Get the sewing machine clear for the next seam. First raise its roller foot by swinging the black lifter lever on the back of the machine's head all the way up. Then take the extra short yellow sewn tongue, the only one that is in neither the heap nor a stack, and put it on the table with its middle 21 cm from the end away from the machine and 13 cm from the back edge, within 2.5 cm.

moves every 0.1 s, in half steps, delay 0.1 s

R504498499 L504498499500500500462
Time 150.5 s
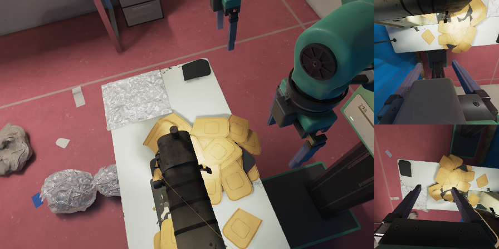C561 R519632394500600500526500404080e590579409 L537610300500600500473500596080e593570255

L498508501499500504500
L490524501498500509500
L480542503496500516500
L470558506495500520500
L465570507494500524500e499500496
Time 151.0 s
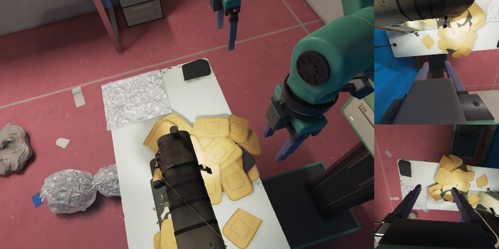C561 R519632394500600500526500404080e590579409 L533617301492600497473500596042e593570254

L459580511493500529500e501498502
L455584512492500533500e496500509
L456586513492500533500e492502518
L455586512492500533500e489502528
L454586512492500533500e485502539
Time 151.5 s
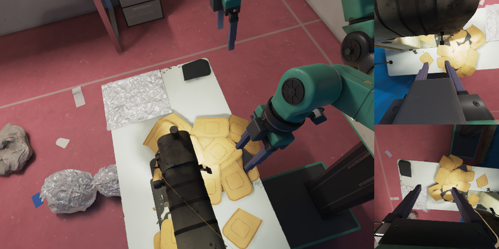C561 R519632394500600500526500404080e590579409 L521640304466593490473501596042e592570255

L455578510493500531500e483504548
L461568508494500526500e484508550
L466554505495502522500e485510545
L469540500496502517500
L469528493497500513500e480518518
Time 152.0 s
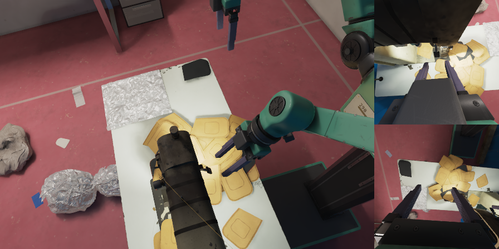C561 R519632394500600500526500404080e590578409 L509659306445582484473501596042e588572267

L466522490499500511500e473526499
L468518490501500510500e473528491
L473514491500500508500e477524491
L484506494e484516496
R504498499 L495500497499500502500e494508500
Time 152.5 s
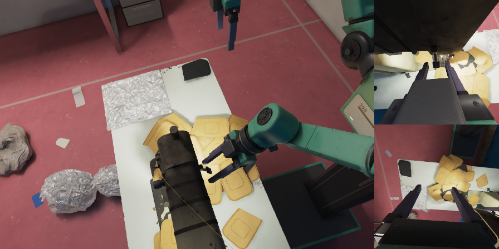C561 R519632394500600500526500404080e590578409 L501665304439577483473500596042e582578268

hold
hold
hold
hold
L503498497
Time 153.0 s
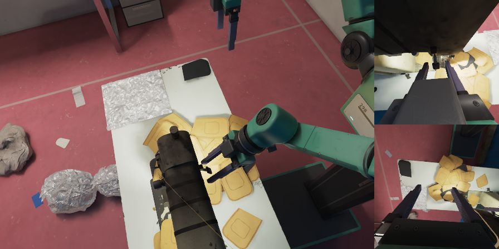C561 R519632394500600500526500404080e590579409 L500665304438577483473500596042e581579268

L505498497
hold
L503496497
hold
hold
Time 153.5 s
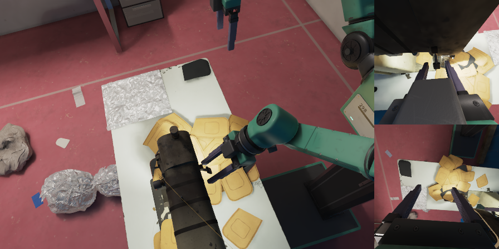C561 R519632394500600500526500404080e590579409 L501664304438577483473500596042e581579268

L502500499500500500460
L502500499500500500460e493508489
L504498499500500500460
L504498499502500499475
L508496500501500498500
L513494501502500493500e496506485
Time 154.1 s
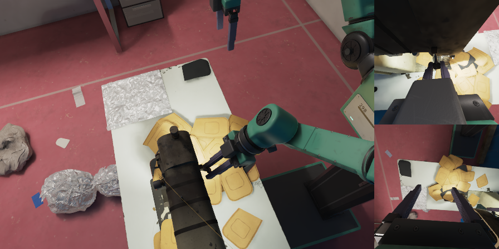C561 R519632394500600500526500404080e590578409 L501664304438577483473500596018e581580266

L519488503505500486500
L528480505506500482500
L533472506507500480500
L535464507506500482500
L533456506506500484500
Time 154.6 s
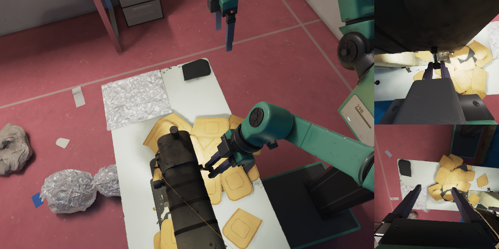C561 R517633394501600500526500404080e590579409 L503663305451586486473500596018e580581262

L524454504506500484500
L513458501504500484500
L506464500505500486500
L501470498
L499476496501500502500
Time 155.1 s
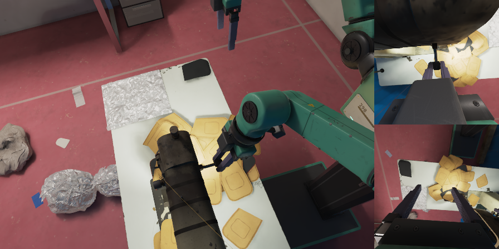C561 R519632394500600500526500404080e590578409 L508654306467594491474500596018e579582259

L497484497
hold
hold
R507512488497490503460 L497484497499500504532
R510528475496480507460 L499484498
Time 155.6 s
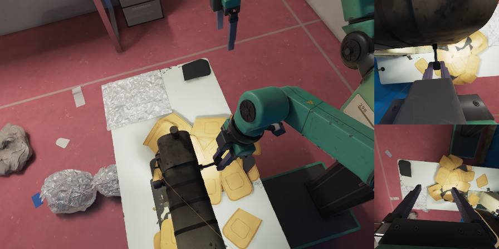C561 R519633394500600500527500404080e590578409 L508653306469595492474500596018e579582259

R514540465492474508460 L508484500502500499500
R517546461492470508485 L528496503502500491500
R516550457490466511500 L542498504504500484500e504496499
R516550457490466511500 L553492497505500480500
R514548457490468511500 L551476474503500487500
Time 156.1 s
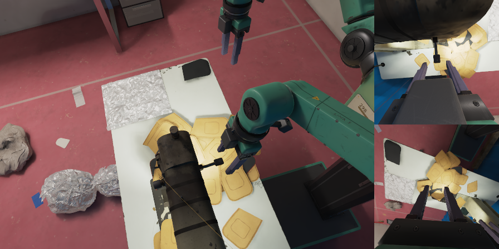C561 R522645384493599491553496415038e593586415 L514651307476597494474500596050e580581258

R514546457490468509500 L543460450
R516544457492466508500 L541452434
R516544457494466508500 L544448429
R514544457494466508500 L544446429e550484448
R512544458493466506500 L544446429e553486451
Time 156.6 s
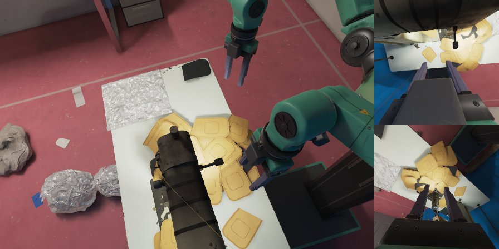C561 R525658372490598481577496436038e594594420 L525640292479598495474499597050e590577245

R512544458493466506500 L542446429499498498500e552494452
R511544456496466507500 L542448431e548500454
R510544450496466507500 L537454437e544502462
R511546446498466507500 L534460446e536504472
R510550444501466504500 L524470459e526504481
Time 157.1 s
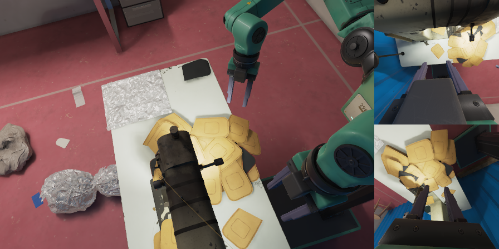C561 R527671360492596473594498465038e588602422 L536626275479598495473499596050e604575231

R510550442503466503500 L518480473
R508550444503468505500e454652481 L509490485
R508548442502468506500
R511546437503466505500
R510546435503464505500
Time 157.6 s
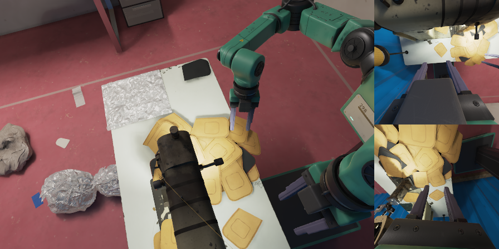C561 R529685344497596473600502496038e575634419 L538623270480598495473500596050e609576228

R510546435506464507500
R510548433508466506500
R510546433510468506500
R510546433510466506500
R510546435508466506500
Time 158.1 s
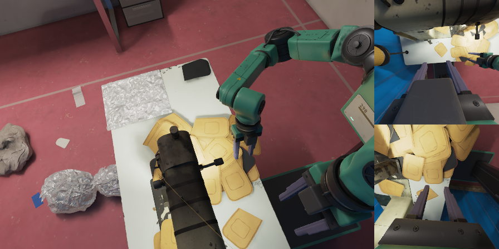C561 R531699326500598479595506529038e565652403 L538623270480598495473500596050e609576228

R511546437508468506500
R511544437508468508500
R508544436508466508500
R508546436506466507500
R509546438506466507500
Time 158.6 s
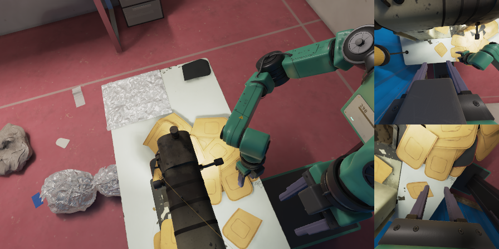C561 R533712308500599488580507559038e558659385 L538623270480598495473500596050e609576228

R509546438504466507500
R509546438504466507500
R508542442504470507500
R507536449504474507500
R506528461503478505500
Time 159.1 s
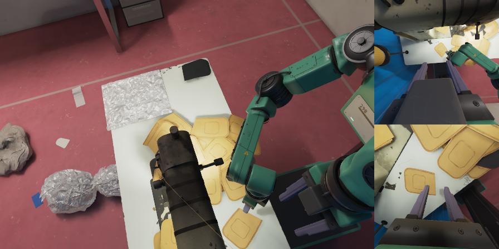C561 R535725292497600493558507581038e556662367 L538623270480598495473500596050e609576228

R504518476501486502500
R503508489501494502500
hold
R501498502498500501500
hold
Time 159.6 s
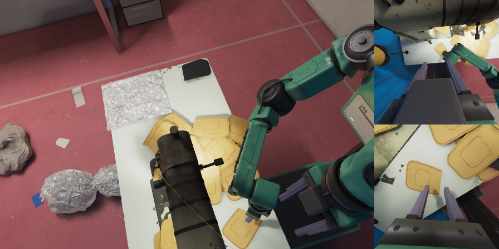C561 R536728287496600495550506586038e556662360 L538623270480598495473500596050e609576228

hold
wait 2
R502498501 L503498503
L502498506
hold
hold
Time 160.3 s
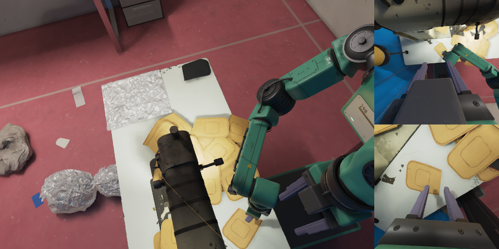C561 R536728287496600494550507586038e556662360 L538623270480598495473500596050e609576228

R502498501
hold
R502506499
R501522498
R501532498
R501536498
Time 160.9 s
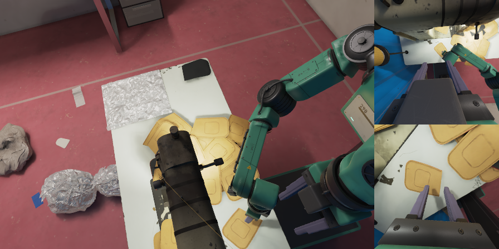C561 R536732286496600494550507586038e557663360 L538623270480598495473500596050e609576228

R501536496
R501530498500498500500
R502524501
R502520501
R501516502
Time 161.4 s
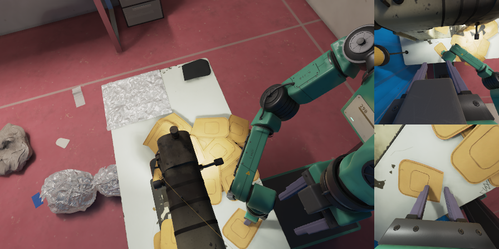C561 R536740286497600495549506587038e559665357 L538623270480598495473500596050e609576228

hold
hold
hold
L500500500
R501510502498500501461
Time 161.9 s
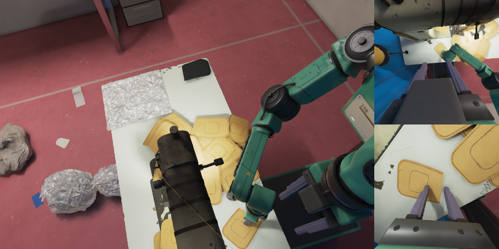C561 R536741286497600495549506587038e559664356 L539623270480598495473500596050e608576228

hold
hold
R501510504
hold
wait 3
R501506502500502500500
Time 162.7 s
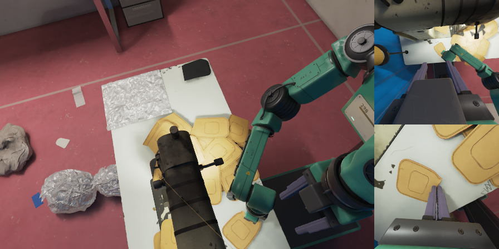C561 R536740285496600494549507587002e559665356 L539623270480598495473500596050e608576228

R500498500498502501500
R499482498497500503500
R498460494493500504500
R496442493491500504500
R496428491489500507500
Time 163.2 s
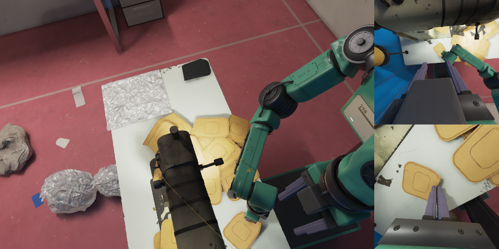C561 R535735284494599490550512586002e558664359 L538623270480598495473500596050e609576228

R495420489487500507500
R492414486487500507500
R492416486487500507500
R495424489487500507500
R496436491489500505500
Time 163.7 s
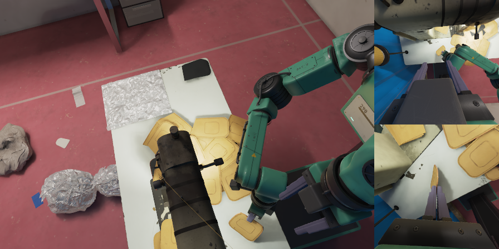C561 R533713281487597478548525584002e554660364 L538623270480598495473500596050e609576228

R496450493493500504500
R498468494495500503500
R501486498
hold
hold
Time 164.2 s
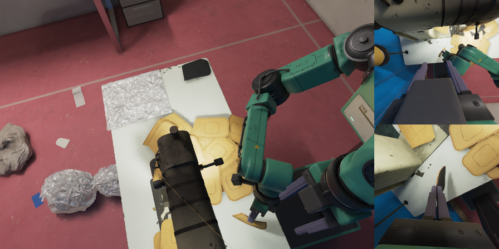C561 R532704279484595473547531582002e552658366 L538623270480598495473500596050e609576228

hold
hold
hold
hold
hold
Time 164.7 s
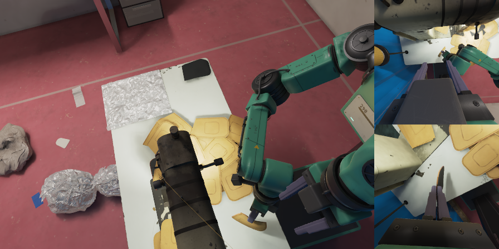C561 R532704279484595473547531582002e552658366 L538623270480598495473500596050e609576228

hold
R497498519498502501500
R492498541497504503500
R485500564495508503500
R481500579495510505500
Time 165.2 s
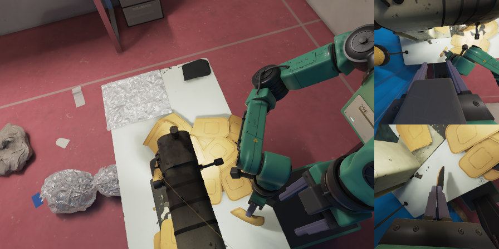C561 R531704285483594472549533581002e553658370 L538623270480598495473499596050e609576228

R479500594493510506500
R477502601493512506500
R478502605493514506500
R478502605492516508500
R476502605492516508500
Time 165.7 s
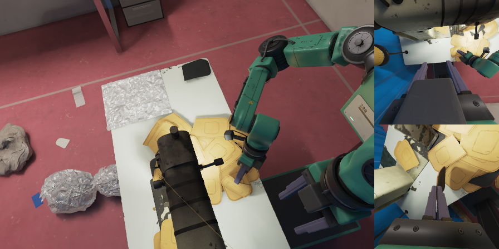C561 R524704311474591468556541572002e561654396 L538623270480598495473500596050e609576228

R476502607494514508500
R478502607494514508500
R478502607492514508500
R480502606491514506500
R480502606494514508500
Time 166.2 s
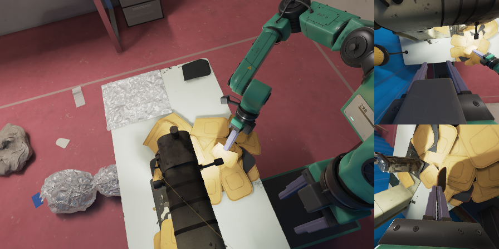C561 R518705341463586466561550561002e575635418 L538623271480598495473500596050e609576228

R482502606494514508500
R483502603492514508500
R486500588494512508500
R487500576496510507500
R487500571496510507500
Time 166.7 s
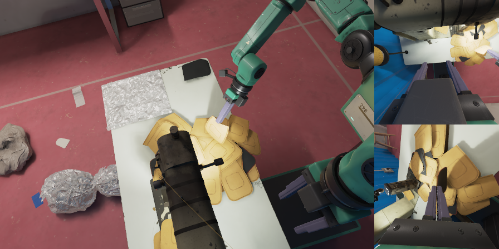C561 R513706367454582466565557550002e584612423 L538623271480598495473500596050e608576228

R487498571496510509500
R491500570496510509500
R495504569496508507500
R493506578496510507500
R489506594494512508500e543532505
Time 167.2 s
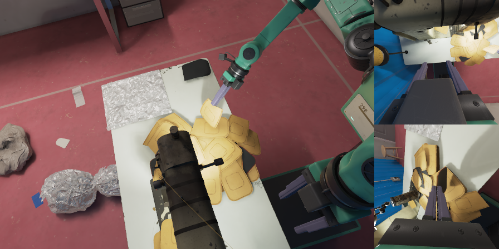C561 R510707387445577467565564542002e595615426 L538623271480598495473500596050e608576228

R487506602494514508500e537534501 Le500500500
R486508607494514510500e527540499
R484512605494514510500e512542499
R483516602494514510500
R483524570496510507500e479524497
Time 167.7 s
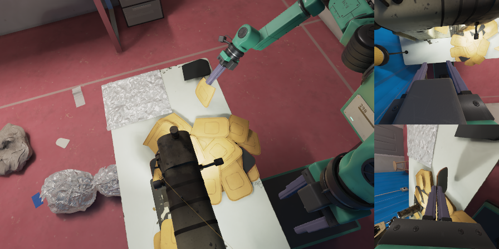C561 R505710416436571470564571530002e604625426 L538623271480598495473500596050e608576228

R484532533499506504500e456498499
R487540512e442486499
R491548504502504499500e436486494
R496558501
R506570500
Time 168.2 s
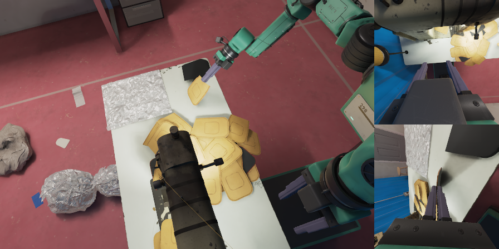C561 R501720425432568471562574526002e592626425 L538623270480598495473500596050e609576228

R510568499
R510558499
R510546499e468530479
R510534497
R508518498
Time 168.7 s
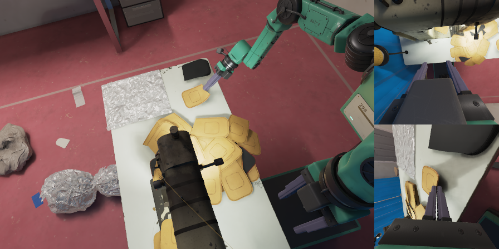C561 R503737425433568472563573526002e575631419 L538623271480598495473500596050e609576228

hold
hold
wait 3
R503496497
hold
hold
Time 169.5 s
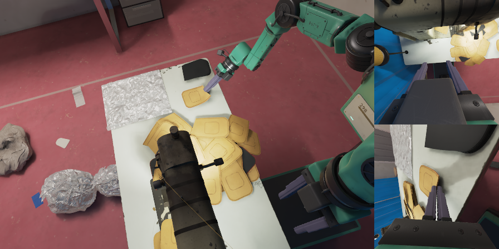C561 R503738425432568472563573526002e574633418 L538623271480598495473500596050e609576228

hold
R502498499500500500514
hold
hold
hold
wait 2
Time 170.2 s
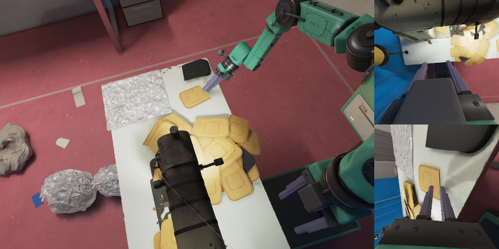C561 R503738425432568472563573526016e574633418 L538623270480598495473500596050e609576228

R508498500
R516496504
R525486508
R532470510
R529466509
R516478504
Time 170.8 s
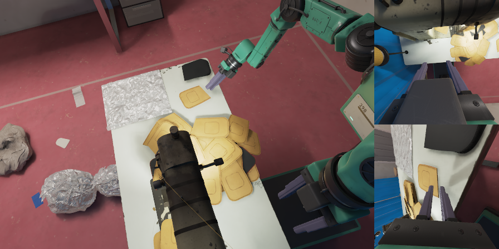C561 R507735427433568472563573526016e579629421 L538623271480598495473500596050e609576228

hold
hold
hold
hold
R511474501500500500540
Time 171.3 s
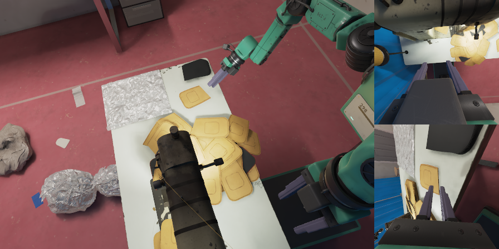C561 R509732427433568472563573526016e582628423 L538623271480598495473500596050e608576228

R517450504500500500540
R522440507500500500540e549462514 Le500500500
R522438507500500500540e541460508
R518446506500500500523e536464503
R511456503
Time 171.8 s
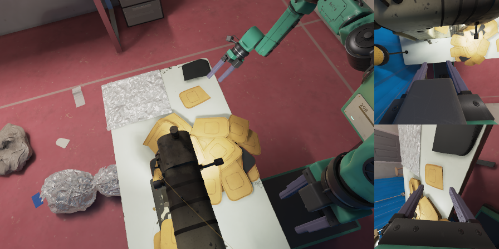C561 R513721429433569473564572526070e593620426 L539623271480598495473500596050e609576228

R509476502
hold
hold
R501498498
hold
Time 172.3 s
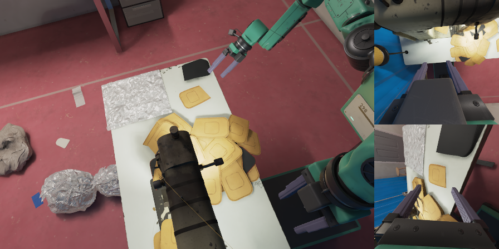C561 R515715430433569473564573526079e597616426 L538623271480598495473500596050e608576228

hold
hold
hold
hold
hold
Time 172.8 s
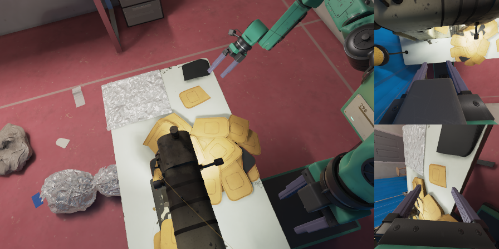C561 R514715430433569472564573526079e597616426 L538623271480598495473500596050e608576228

hold
hold
hold
hold
hold
